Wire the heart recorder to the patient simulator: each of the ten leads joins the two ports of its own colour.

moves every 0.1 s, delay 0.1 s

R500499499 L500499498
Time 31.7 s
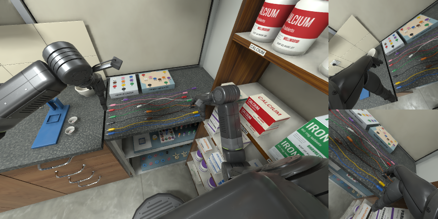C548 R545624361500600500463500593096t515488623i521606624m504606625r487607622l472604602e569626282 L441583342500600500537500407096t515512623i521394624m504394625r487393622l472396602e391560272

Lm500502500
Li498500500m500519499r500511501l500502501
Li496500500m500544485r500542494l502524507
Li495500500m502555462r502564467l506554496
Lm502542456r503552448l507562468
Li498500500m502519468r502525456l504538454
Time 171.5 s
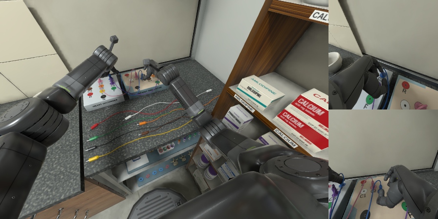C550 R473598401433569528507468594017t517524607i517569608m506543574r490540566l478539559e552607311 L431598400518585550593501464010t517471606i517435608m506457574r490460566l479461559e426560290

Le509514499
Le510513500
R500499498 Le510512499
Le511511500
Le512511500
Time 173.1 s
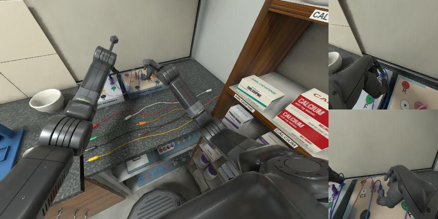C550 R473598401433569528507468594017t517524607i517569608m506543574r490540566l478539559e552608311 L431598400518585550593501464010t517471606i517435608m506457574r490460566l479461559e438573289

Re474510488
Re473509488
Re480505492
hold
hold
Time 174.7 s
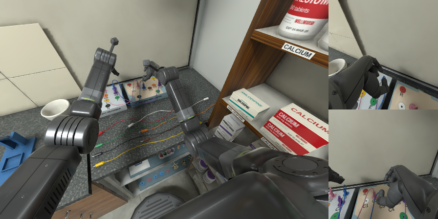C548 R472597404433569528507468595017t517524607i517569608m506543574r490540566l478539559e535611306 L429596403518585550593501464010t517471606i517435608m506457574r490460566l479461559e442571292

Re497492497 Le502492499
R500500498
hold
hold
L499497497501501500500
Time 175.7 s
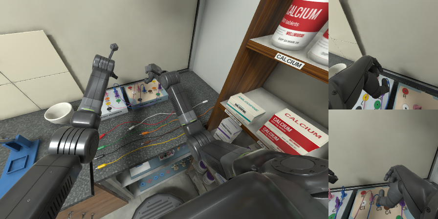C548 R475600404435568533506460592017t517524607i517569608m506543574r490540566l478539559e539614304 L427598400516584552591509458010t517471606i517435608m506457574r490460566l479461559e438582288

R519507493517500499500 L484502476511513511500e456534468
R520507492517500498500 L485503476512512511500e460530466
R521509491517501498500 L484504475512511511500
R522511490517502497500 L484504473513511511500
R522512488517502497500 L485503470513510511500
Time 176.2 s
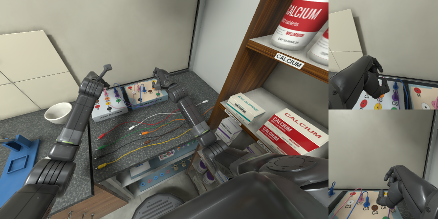C548 R485604402437557553504435576017t517524607i517569608m506543574r490540566l478539559e555621296 L419600390512575565576536445010t517471606i517435608m506457574r490460566l479461559e418601271

R523513485516503495500 L485506466513509512500
R523515482515504493500 L487507462513507513500
R522516479514504491500 L490509455512504514500
R521516476513504490500 L496511449510501513500
R521516473510505488500 L503513446505496513500e506525448
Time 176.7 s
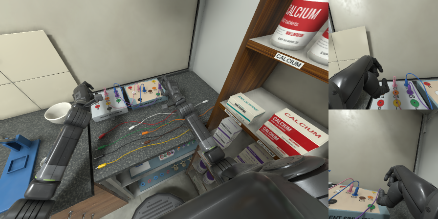C548 R497611395446546570499416555017t517524607i517569608m506543574r490540566l478539559e561627282 L412603372506561579557563447010t517471606i517435608m506457574r490460566l479461559e407614247

R519515471508506487500 L509513447501492512500e515523454
R517513470506506486500 L514511452497488510500e522520465
R515513469504506485500 L517512457494485508500e528518474
R514511470502506484500 L519511463491484508500e528515484
R512510471501505484500 L518511467489485508500
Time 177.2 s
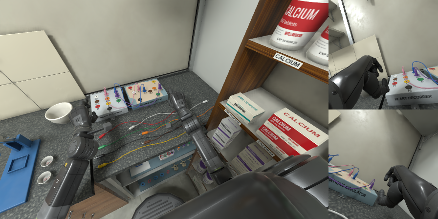C548 R508619381464547581483412544017t517524607i517569608m506543574r490540566l478539559e563631263 L416610347483559579550574455010t517471606i517435608m506457574r490460566l479461559e415625226

R512508472500505484500 L517510471487486507500
R512507473499505484500 L516509473486487507500
R513505475498505484500 L515509476485488507500e519505503
R513504476497504485500 L514509477485490508500e506500507
R514503478496504484500 L512509478484491508500e497498511
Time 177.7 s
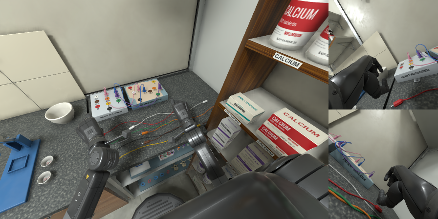C548 R515623367486554583463419546017t517524607i517569608m506543574r490540566l478539559e566631248 L423615331458570558551571451010t517471606i517435608m506457574r490460566l479461559e427630223

R515503480496504484500 L511509478483492507500e497498511
R515503482495504485500 L510509479483494507500e503500509
R516502484494504485500 L509509479482496507500e508501504
R516502486493504486500 L508509480482497506500e509502502
R516501488494503487500 L507509481482498506500e509502501
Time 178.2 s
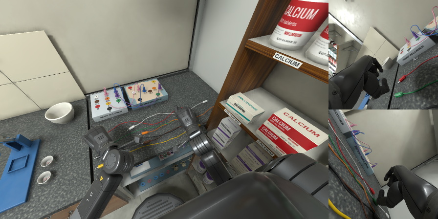C548 R524625356508561578447436556017t517524607i517569608m506543574r490540566l478539559e573628241 L428620318442576530548561437010t517471606i517435608m506457574r490460566l479461559e428629227

R512502492495502489500 L505508485486499505500e510503498
R508501495496502492500 L503505489489500503500e510503496
R504500498 L501502495494500501500e507502497
R501500500499500499500 L499501499
hold
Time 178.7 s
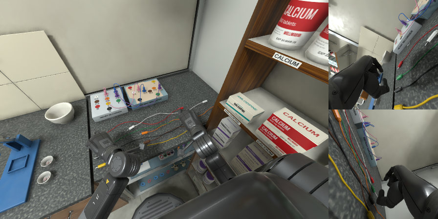C548 R530626352522565573440450562017t517524607i517569608m506543574r490540566l478539559e579626241 L431623310436576512545549426010t517471606i517435608m506457574r490460566l479461559e432631226

hold
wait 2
L499500502
R498500502 L499501503
R498500503 L499501503
hold
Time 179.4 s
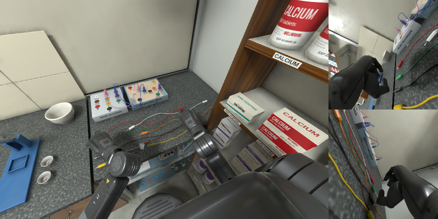C548 R530626352521565573439450562017t517524607i517569608m506543574r490540566l478539559e579626241 L431624311436576512545549426010t517471606i517435608m506457574r490460566l479461559e432631227

hold
hold
hold
Re490502494
Re482504490
hold
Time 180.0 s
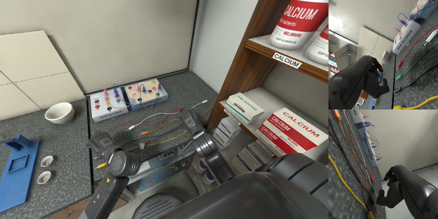C548 R530627352521565573439450562017t517524607i517569608m506543574r490540566l478539559e578627241 L431624311436576512545549426010t517471606i517435608m506457574r490460566l479461559e432631227

hold
hold
L499499501
hold
hold
R501500499499501498500 L499501498496501501500
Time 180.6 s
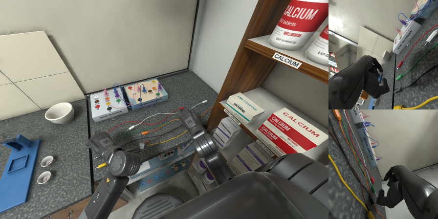C548 R530627352521565573439450562017t517524607i517569608m506543574r490540566l478539559e575628239 L430624311436576512545549426010t517471606i517435608m506457574r490460566l479461559e432631227

R504500497497501496500 L500503495492503502500
R509502494495501493500 L500505489487505503500
R513504491494501490500 L501508484483506504500
R516506488493501489500 L502511481481506504500
R518508487493501488500 L502513480481506504500
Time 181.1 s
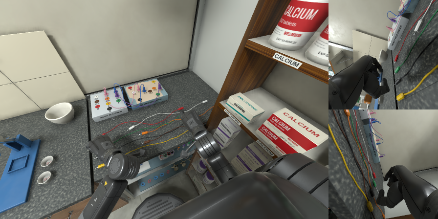C548 R535628349530567568436462566017t517524607i517569608m506543574r490540566l478539559e578627240 L431626305433574502537535414010t517471606i517435608m506457574r490460566l479461559e431631225

R517510488493502489500 L501514481481506504500
R515512490493502490500 L500515482482506504500
R510512493495501492500 L500515487485505503500
R505509497497501494500 L500514492490503502500e495500497
R501506499 L500508497494502501500e496499500
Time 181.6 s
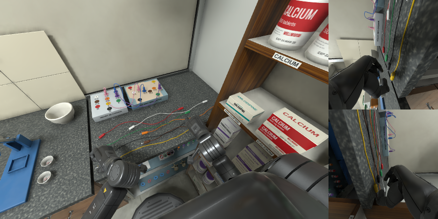C548 R543634343543568560432480571017t517524607i517569608m506543574r490540566l478539559e584624238 L432634296428568487526510404010t517471606i517435608m506457574r490460566l479461559e430631221

L499503500
R499500501
hold
Re496502498
Re486504493
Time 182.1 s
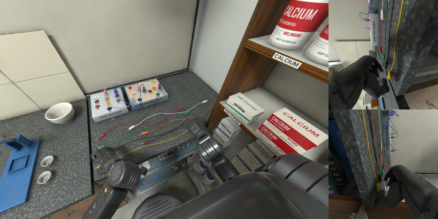C548 R543635343544568559432482571017t517524607i517569608m506543574r490540566l478539559e583624237 L432635295427567486525507403010t517471606i517435608m506457574r490460566l479461559e429631221

Re476507488
Re470507486
Re469506486
Re476503490
hold
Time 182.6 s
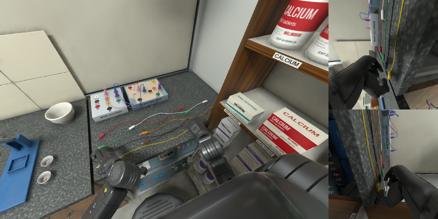C548 R543634343544568559432482571017t517524607i517569608m506543574r490540566l478539559e572627232 L432635295427567486525507403010t517471606i517435608m506457574r490460566l479461559e429631221

hold
hold
R501501502499500499500 L500501500500502500500t500505500i500496500e502501495
R502501503498500497500e507501508 L501502499500504500500e503502490
R504502504496501495500e510501513 L502503499500507500500e505502483
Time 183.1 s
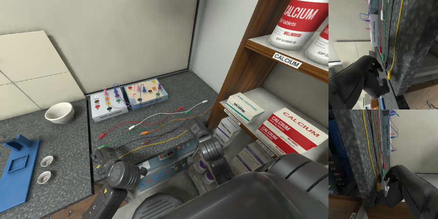C548 R544635343545568559432483571017t517524607i517569608m506543574r490540566l478539559e569627231 L432635295427567487524507403013t517473606i517433608m506457574r490460566l479461559e429631220

R506503505496502494500e510501515 L503504498500509500500e505501479
R505508504496501495500e510500512 L502508498500508500500e504501479
R503511503497501496500e510499507 L501511499500506500500e502501482
R501510502e509498504 L500511500
R500508501e509497501 L500510500
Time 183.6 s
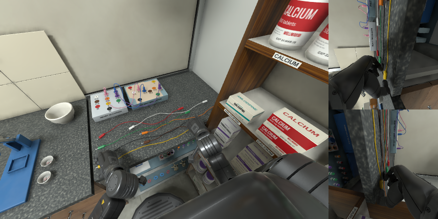C548 R546638345552567554433493574017t517524607i517569608m506543574r490540566l478539559e574627237 L433639295426567496512507401017t517475606i517431608m506457574r490460566l479461559e431631211

R500504498 L500505499
R502501494 L501502497
R503500492 L502501495
R503500493t500502500i500498500 L502501495t501499501i500502500
R501499500t500503499i500497499m500500499 L498501499t501498500i500503499
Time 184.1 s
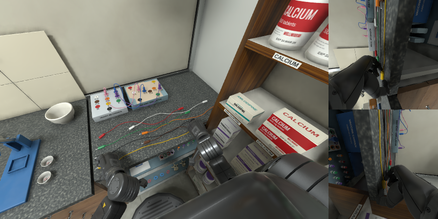C548 R548640342552567553433493574017t517524607i517570608m506543574r490540566l478539559e577626235 L434641293426567496511507401016t516475606i517431608m506457574r490460566l479461559e431631209

R499499506t501506498i501494498m500500497r500500497l501501498 L494501504t501496499i500506498m500500497r500500497l500500498
R499500509t501508497i501492497 L492501506t501493498i501508497
R499500509t501506498i501494498m500500497r500500497l501501497 L493501506m500500497r500500497l501500497
R500501506t500500501i500499501m500500503r500500502l500499502 Lt502493499i501506498m500500497r500500497l501500498
R500502502t500497502i500502502m500500503 Lt502494499i501505499m500500497r500500497l501500498
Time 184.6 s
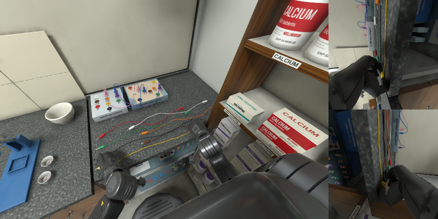C548 R548640345552567553433493574005t518533604i518561606m506543571r490540563l479540557e577626237 L432641295426567496511507401004t516468604i518440605m506457571r490460563l479460557e430631209

Rt500498501i500498501m500500502r500500502l500500502 Lt501497500i500502500m500500497r500500497l500500498
Rt500500501i500500501m500501501r500500501l500500501 L499500500t501497499i500503500m500500497r500500497l500500498
Rt500501500i500498499 Lt501496499i500504499m500500497l500500498
Rt501505499i501496498m500500498r500501498l500500498 Lt501499500i500501500m500500497r500499497l500499498
Rt501508497i501492496m500500497r500500497l501500497 Lt501497500i501503500m500500497l500499498
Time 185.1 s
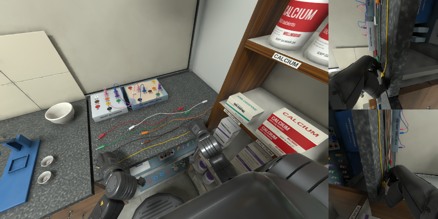C548 R548641345552567553433493574006t517531606i518562607m506544574r490540566l479539560e577626237 L432641295426567496511507401001t517465605i518441606m506457566r490460559l479460553e430631209

Rm500500497 Lt501497499i501504499m500499498
Rt500503499i500498500m500500497r500500497l501501497 Lt501496498i501505498r500499499l500499499
Rt500502500m500500497r500500497 Lt501495498i501506498m500499499
Rm500500497l500500498 Lt501493497i501507497r499498499l500499499
Rt501503499i501497500m500500497r500500497l500500498
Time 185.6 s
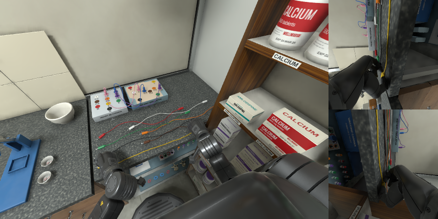C548 R548641345551567553433493574002t517534606i518559606m506544569r490540561l479540555e577626237 L432641295426567496511507401002t517465605i519441607m506455563r490459557l478459551e430631209

Rm500500497l500500498 Li501507496
R499498502m500500497r500501497l500501498 L499499501t501491496i501509496
R496491504t501504499i500496499 L499490503501500499500r500499500
R492480508499501502500m500501498l500501499 L500478505502500497500t501493497i501507497
R484469515498504507500r500501499l500501499 L499465511505499493500t501495498i501505498
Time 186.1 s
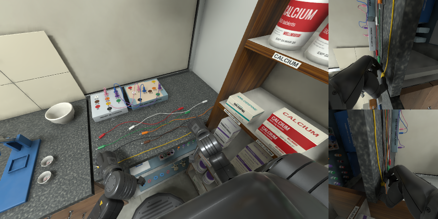C548 R547639346551567553433493574002t518534606i519558607m506544565r490541558l478541552e577626238 L432639295426568497512508401002t517465606i518442607m506455563r490457556l478458551e430631210

R477462521497507512500e478513550 L497457518508499488500t501496499i501504498
R472461525496508515500e475510560 L495458524510499485500
R471463527496508516500e476503563 L493462527511499485500m500500501l500500501
R472467528495508517500e474498560 L492468529510499484500
R473470529495507517500e477492559 L492472530509499483500
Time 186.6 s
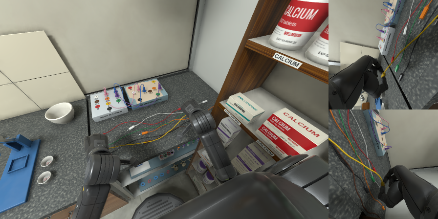C548 R535621356540581544445483582002t518534606i518558607m506545564r490542557l478541552e567631263 L431619306443582507516520403002t517465606i519442607m506455563r490457556l478458551e434631222

R474471531495506517500e478488556 L492475532508498483500e502493538
R475472533494505517500e482484554 L492477533507497483500e490489539
R477474534493505518500e483480549 L492479534507497482500e481485537
R479476535493504517500e479480542 L492481534506496482500e478483533
R480478535493503517500t501505497i501496498r499501499e482478538 L492483533505496482500e478482530
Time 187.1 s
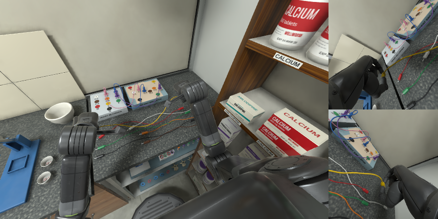C548 R521608372517594530460478589002t518534606i518558607m506545564r490542557l478541552e556624291 L428608323471594517528525407002t517465606i519442607m506455564r490457556l478458552e432627241

R480479535493503517500m500500499e487476536 L491485533505496482500e478481527
R482479535492503517500t500506497i501495498e485475534 L491486533505496482500t501496498e479481523
R482480534492502517500t500507497i501494497r500501499e487475530 L492487533505495483500t501495497i501505497l501500500e480481520
R482482534492502517500t501508496i501493496e491473528 L493488533505495483500t501494497i501506497m500500499e481481518
R483483534492503517500t501509496i501492496e491473526 L493489532505495482500t501493496e482482516
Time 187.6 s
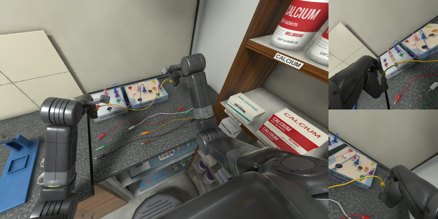C548 R511598390489598516471482594002t517534606i519558607m506545563r490543556l478541551e548611309 L425601341499597523543521412002t517465606i519442607m506455564r490457556l478458551e421617254

R482485533492503517500t502510495i502491495e493473524 L493490532505494482500t501492496i501507496e483483513
R482486532492503517500e493473522 L493491532506494482500t501491496i501508496e483482511
R482487531492504516500l500500499 L494493531506494483500l500500499e485483509
R481488529492504517500t501510495e490474517 L494496530506493483500i502509495e487485508
R479491527493504517500e494476515 L495498529506493483500e491488507
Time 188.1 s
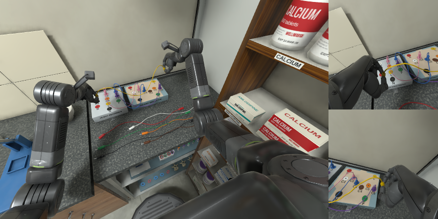C548 R500591407461592502480490598001t517535606i520558607m506545563r490543556l478542551e543597321 L423597358526591532557513419001t517465606i518442607m506455563r490457556l478458551e413607261

R481494525493505516500e494478512 L495501526506493483500e494491506
R481496522493505516500e493481509 L496503524506493484500e497495503
R482498518494505516500e495485507 L497506520506493485500e499498501
R487502512495504513500e498492503 L498508514505494488500t501493497i501506497e502502499
R493504506497503509500 L499509507504496492500t500494497i500505497
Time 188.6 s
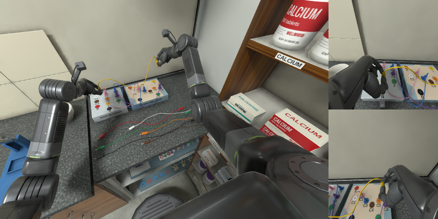C548 R489588418436577494489499599001t517535606i520558608m506545563r490543556l478541550e540586327 L422598372546577545568502427001t517465606i519442607m506455563r490457556l478458551e410603263

L500507502t500496498i500504498
R500501499500501501500 Ll500500501
Lm500500501
hold
hold
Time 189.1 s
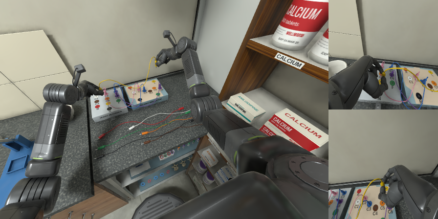C548 R488589420432573494492500600001t517535606i520558608m506545563r490543556l478541550e540585327 L422601373548573548570500429002t517465606i518442607m506455563r490457556l478458551e411605263

hold
R500498498 L500498498500500499500
R501498497 L501497497
R501498497
hold
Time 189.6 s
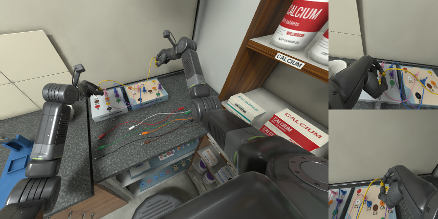C548 R488589419432573494492500600001t517535606i520558608m506545563r490543556l478541550e540586327 L422601373549573548570500429002t517465606i518442607m506455564r490457556l478458551e411605262

R500498498
hold
R500500498 L500500499
R500505499e499505501 L500505499e510510503
R500513499e499514501 L500514499e518522505
R500521499t503510495e499521502 L501522498e520530505
R500520499e500523502 L500521499e518529506
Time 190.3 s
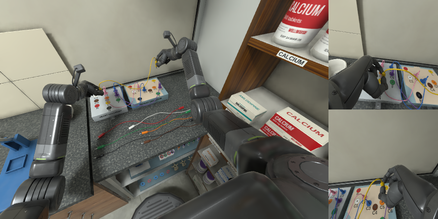C548 R489590419432573494492500600001t517535606i520558608m506545563r490543556l478541550e540586327 L422601373549573548570500429002t517465606i518442607m506455564r490457556l478458551e415606263

R500514498e500518502 L500514499e516523506
Rt502507497i500494497e500509502 L500506499e515513506
Rt501505498i500496498 Le510504503
Ri500496498l501500501
Rr500500501
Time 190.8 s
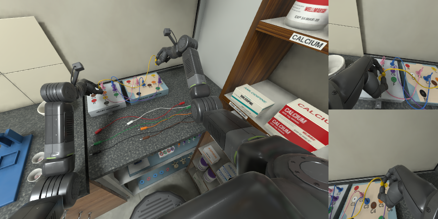C549 R489589418432573494492500600002t518534607i519558607m506545563r490543556l478541550e540586326 L423600372549573548570500429002t517465606i518442607m506455564r490457556l478458551e422609264

Rm500500501
hold
hold
hold
R493501503 L497501505e493495502
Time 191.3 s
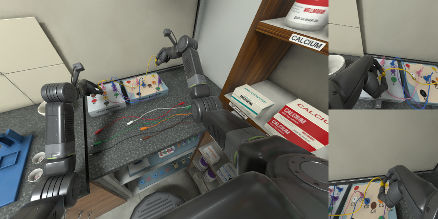C549 R489589418432573494492500600002t518534607i519558607m506545564r490543557l478541551e540586326 L423600372549573548570500429002t517465606i518442607m506455564r490457556l478458551e423609264

R488504508499501500500 L494504511501500501500e486491503
R488513515 L491513516e481489502
R493521518500502500500 L491521516e481490500
R497522514501501500500 L493522511500499500500e483491499
R500517507501499500500t500507497i500495498 L497516505t500494497i501506497l501500500e487494498
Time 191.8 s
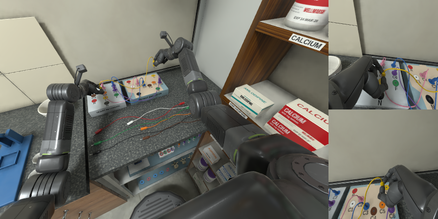C549 R485594424432573494493501600002t518534607i519558607m506545564r490543557l478541551e538581328 L420606378548573548570501429002t517465606i518442607m506455564r490457556l478458551e416605265

R501508501t500506497i500496498m500500499r500500499 L500508500500500500500t500495498i501505498m500500499e492497498
Rt500505497 Lt501496498i501504498
R501499498 Lt501496498
R500499498
Rm500500501 Lm500500501
